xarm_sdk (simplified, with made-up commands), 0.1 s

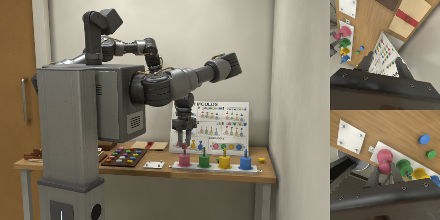R 454 -205 118, 0 0 -100, 83 -56 0, 32. L 656 4 303, 11 -22 -97, 88 47 -1, 63. Base. Camera -1122 -854 574, 89 42 -17, 43 -90 -1
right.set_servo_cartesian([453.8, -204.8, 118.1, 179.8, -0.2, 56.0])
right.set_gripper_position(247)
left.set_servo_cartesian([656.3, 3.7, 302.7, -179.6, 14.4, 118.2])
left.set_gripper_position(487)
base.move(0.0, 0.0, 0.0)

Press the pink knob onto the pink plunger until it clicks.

right.set_servo_cartesian([454.0, -204.8, 100.5, 180.0, -0.1, 56.1])
right.set_gripper_position(152)
left.set_servo_cartesian([657.6, 3.5, 301.6, -179.6, 14.4, 118.2])
